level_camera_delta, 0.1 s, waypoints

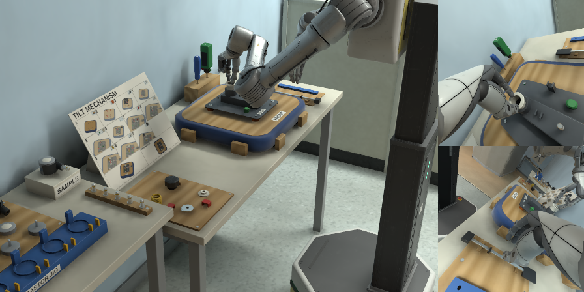R 333 1020 2490, -1 100 -1, -48 -1 -87, 28, tips 15 29 134, 26 72 135, 6 73 135, -11 43 71. L 41 939 2289, 0 100 0, 44 0 -90, 9, tips 16 -32 134, 17 -67 135, 7 -47 80, -11 -43 71. Base. Camera 1116, 0 48 88, 100 0 0

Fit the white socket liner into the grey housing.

R500500499500500500499t500501500i500499500m500500500r500500500 L500506500499500500502t499501500i499497501m500500500r500501501 B500500500
